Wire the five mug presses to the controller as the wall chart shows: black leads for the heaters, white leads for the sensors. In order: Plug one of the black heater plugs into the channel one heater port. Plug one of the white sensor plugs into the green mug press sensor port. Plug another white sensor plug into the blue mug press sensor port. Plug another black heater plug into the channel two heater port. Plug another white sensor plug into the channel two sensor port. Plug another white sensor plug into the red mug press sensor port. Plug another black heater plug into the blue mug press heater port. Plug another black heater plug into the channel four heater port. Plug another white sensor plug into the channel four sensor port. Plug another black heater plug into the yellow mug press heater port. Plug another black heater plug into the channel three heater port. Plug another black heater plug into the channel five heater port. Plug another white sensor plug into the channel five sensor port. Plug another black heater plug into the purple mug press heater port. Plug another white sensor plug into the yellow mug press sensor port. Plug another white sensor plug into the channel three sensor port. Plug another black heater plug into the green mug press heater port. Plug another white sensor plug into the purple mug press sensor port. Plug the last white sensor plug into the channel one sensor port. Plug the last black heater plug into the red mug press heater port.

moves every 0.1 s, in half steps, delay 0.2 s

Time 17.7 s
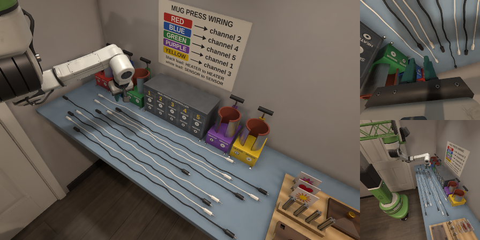C544 R437657448473591532424500434022e378610393

R488532520501466502500
R484530520502482501500
R483526516
R489514509
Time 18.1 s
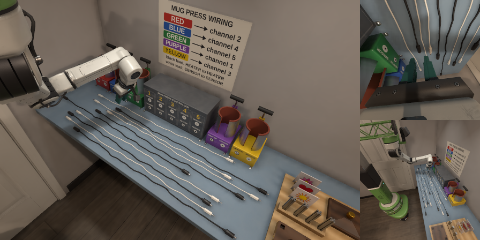C544 R435663451465591523445500417022e385613394

R495504503
hold
hold
R497512503500502500497
R492526506
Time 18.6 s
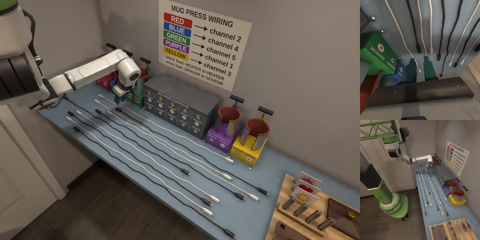C544 R433665453465591523445500417022e384613393

R489542509
R487550511
R489546509e502508492
R495534505e501504496
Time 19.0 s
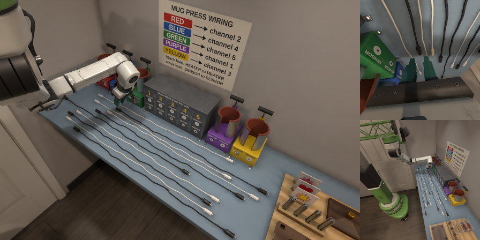C544 R431672454465591523444500417020e385616391

R499528502e505506497
R502524501e507506496
R503518503e507504498
R503512503e504504499
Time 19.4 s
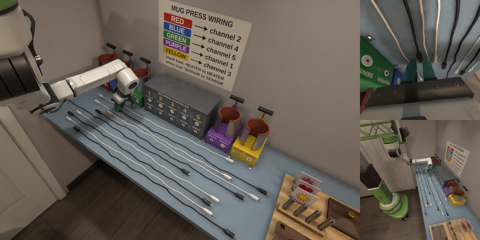C544 R430680455465591523444500417019e386617390

Re502502501
R500502500
R500500500500500500481
hold
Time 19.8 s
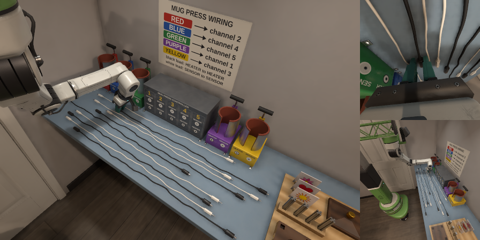C544 R431682456465591524444500417019e386617390

hold
hold
hold
hold
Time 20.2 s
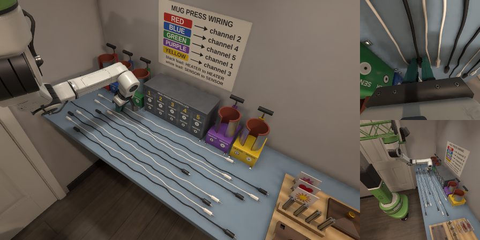C544 R431682456465591524444500417014e387617390

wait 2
R502484499
R507466496500504500500
R517452492500522500500
R526446489500540500500
R533452486500552500500e465474507
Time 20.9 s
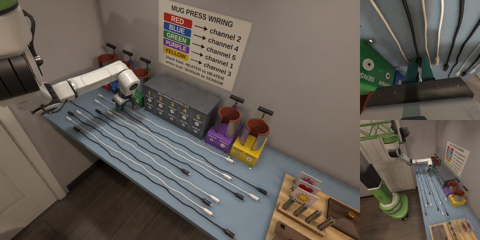C544 R432677455466591525441500419014e385616391

R535466485500558500500e465472507
R540478484500560500500e470476504
R540486482498560499500e473478501
R541492480498560499500e475478501
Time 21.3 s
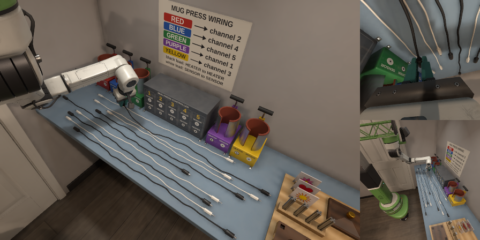C544 R439669452478590536415500448014e378610392

R540494482500560500500e476478504
R543496481500562500500e477478506
R543498479501560498500e481474509
R544498477501560498500e483472510
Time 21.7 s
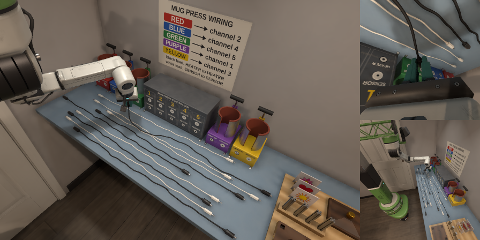C544 R448667449495591542400499490014e373606393

R544500477498560499500
R550508479498558499500
R550516483500554500500
R542530497500538500500
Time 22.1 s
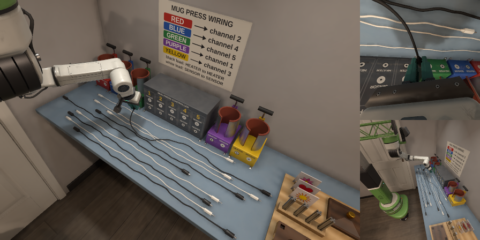C544 R457667444514591540406500534014e371600396

R527538514500518500500
R521528522501506498500
R515512521501502498500
R509502513
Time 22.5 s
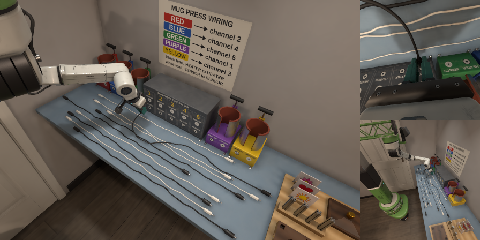C544 R465674445523591535417500555014e376601398

hold
hold
hold
R503500505
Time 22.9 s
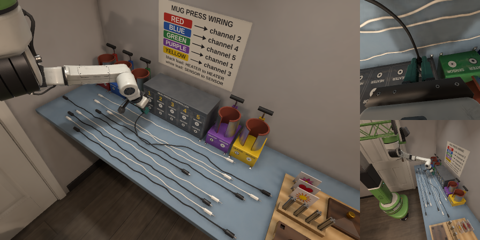C544 R467674447524591535417500556014e377601399

R504500507
R507498510
R507498512e511492513
R507500512
R509500513
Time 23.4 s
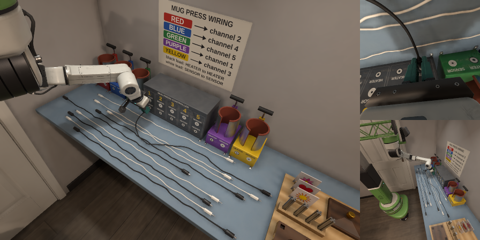C544 R468674449523591535417500555014e379600401

R512500516
R512500518
R510500515
R507500510502500499500
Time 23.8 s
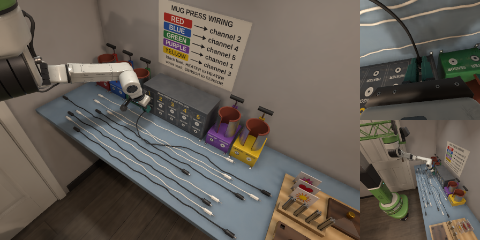C544 R469674451523591534417500555014e381600402

hold
hold
R503500503
R499500498
hold
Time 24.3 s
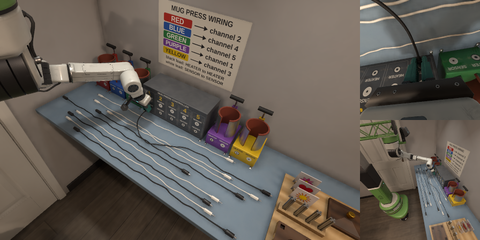C544 R469674451523591534417500555014e381600402

hold
R501498498500500500513
hold
hold
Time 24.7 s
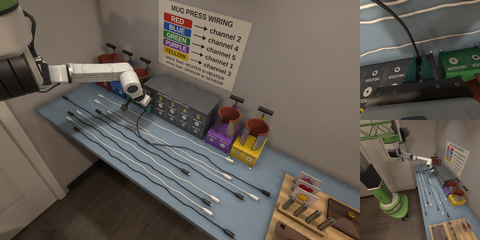C544 R469674451523591535417500555014e380600402

hold
R498500499
hold
R499498498
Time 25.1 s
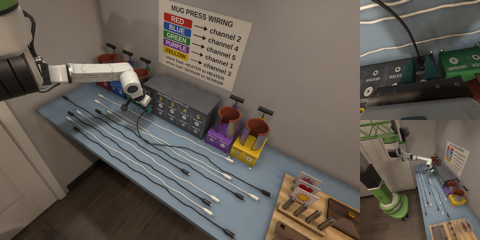C544 R469674450523591535417500555027e380600402

R493488490
R485478481500496500493
R471464471500482500500
R460458466498464501500
R451462474496450501500e479508479
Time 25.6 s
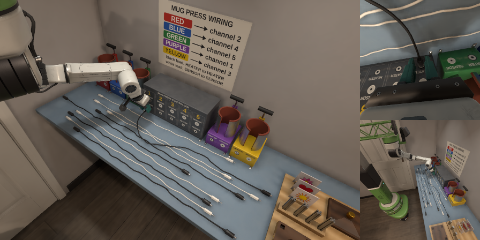C544 R467671447522591536415500553027e376600400

R447472487496442501500e488512482
R447482497498438501500e497518482
R448490502498438501500e502522484
R449492504496438501500e506522485
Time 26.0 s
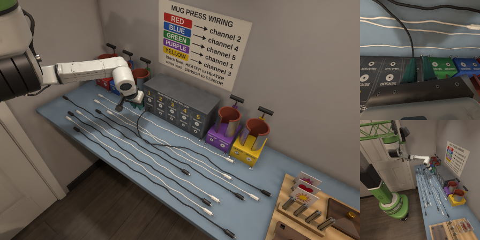C544 R456664443508592539402501519020e372602395

R451492503496440501500e510522488
R451492503496440501500e510520488
R451492503498440499500e510520488
R449492502498438499500e508518488
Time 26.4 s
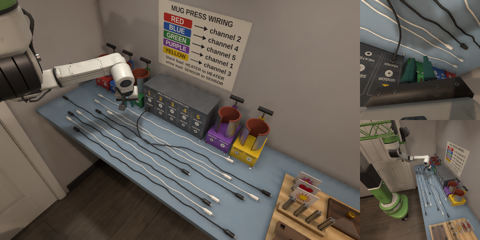C544 R446662443490593536404500474020e374607392

R448492502496440499500e505516489
R443490503496442499500e500514485
R438492505498446499500e496512484
R445506510498460499500e494508486
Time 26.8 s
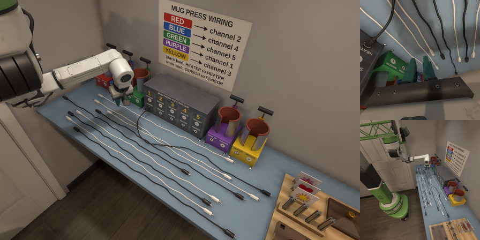C544 R434661444477594527425500434020e374611389

R456518515500476500500
R468524516500490500500
R480524513
R490516507
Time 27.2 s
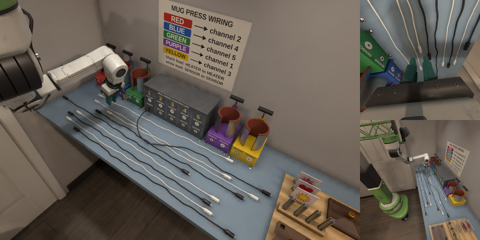C544 R424662446472594519444500417020e373612386

hold
hold
hold
hold
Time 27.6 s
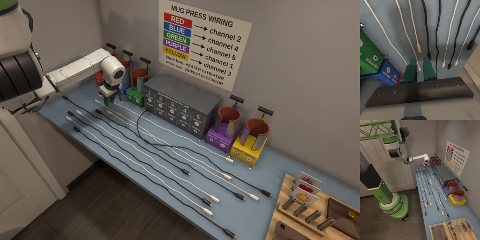C544 R422665448472594519444500417020e373613385

R498512499500500500497
R496526501
R493544504500498500500
R492554506
R495554503e507512490
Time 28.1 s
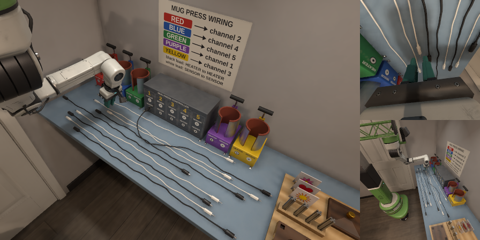C544 R421671448471594518445500417017e373615384

R496546501e504508493
R498534501
R500522500
R500510500
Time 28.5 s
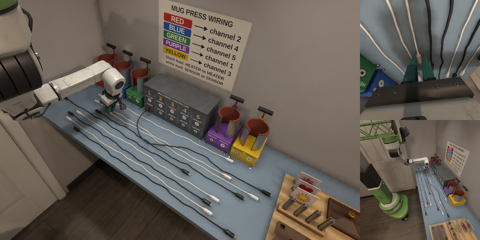C544 R420681449471594518445500416017e375617382

hold
R500500500
R501500498500500500483
hold
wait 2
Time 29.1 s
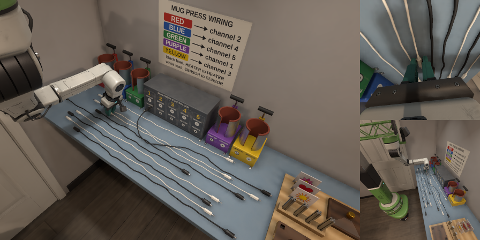C544 R420682449471594518445500416017e375617382

hold
hold
hold
hold
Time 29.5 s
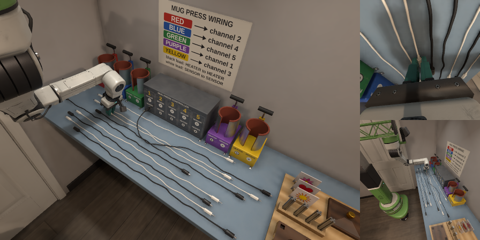C544 R420682449471594519445500416011e375617382

R502484501
R504468499500504500500
R511456499502522501500
R516452500500542500500
R520456504500554500500e468464512
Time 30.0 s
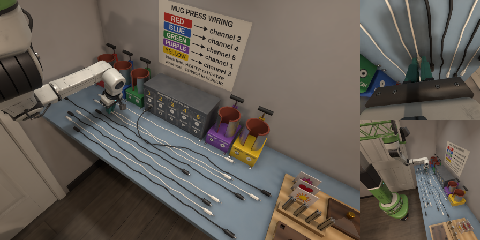C544 R421677449473594521440500420011e374616382

R524466505500558500500e469464514
R527476506500558500500e474468511
R530482504500558500500e478472511
R532488505500560500500e480470511
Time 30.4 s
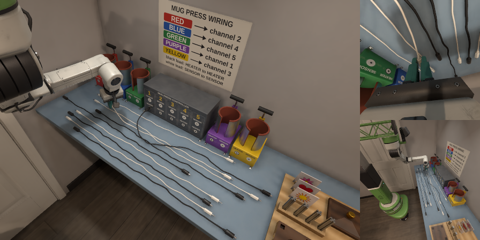C544 R426669450483594530413500452011e367609385

R534490505498560499500
R534494505498560499500
R536498506501560498500
R536498504501560498500
